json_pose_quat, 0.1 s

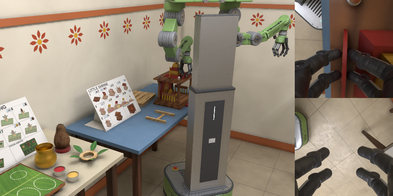R 155 -707 400, 0 0 -100, 9 -100 0, 40, tips 18 -28 147, 18 28 147, -18 27 147, -18 -27 147. L 322 -3 251, -1 0 -100, 72 69 0, 8, tips 18 13 146, 18 -11 146, -18 -12 146, -18 12 146. Base. Camera -1815 911 895, 90 -26 -34, -27 -96 0
{"right": {"position": [0.155, -0.707, 0.400], "rotation": [0.001, -0.999, -0.046, 0.002], "gripper": 0.040, "thumb": [0.018, -0.028, 0.147], "index": [0.018, 0.028, 0.147], "middle": [-0.018, 0.027, 0.147], "ring": [-0.018, -0.027, 0.147]}, "left": {"position": [0.322, -0.003, 0.251], "rotation": [0.003, -0.393, -0.920, 0.001], "gripper": 0.008, "thumb": [0.018, 0.013, 0.146], "index": [0.018, -0.011, 0.146], "middle": [-0.018, -0.012, 0.146], "ring": [-0.018, 0.012, 0.146]}, "base": [0.000, 0.000, 0.000]}

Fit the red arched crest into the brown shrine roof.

{"right": {"rotation": [0.002, -0.999, -0.046, 0.002], "thumb": [0.019, -0.028, 0.147], "middle": [-0.018, 0.027, 0.146], "ring": [-0.018, -0.027, 0.146]}, "left": {"position": [0.323, -0.003, 0.281], "rotation": [0.002, -0.392, -0.920, 0.000], "gripper": 0.018, "thumb": [0.018, 0.017, 0.146], "index": [0.018, -0.017, 0.147], "middle": [-0.018, -0.018, 0.146], "ring": [-0.018, 0.017, 0.146]}}
